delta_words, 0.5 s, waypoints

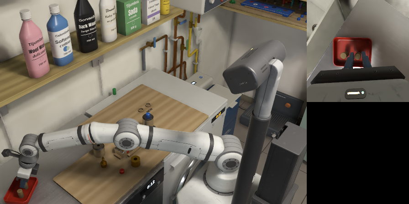R -541 1104 901, -33 94 -1, -1 1 100, 24. Base. Camera 1147, 0 61 80, 100 0 0

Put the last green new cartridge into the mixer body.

R up 5 open 8 B500500500
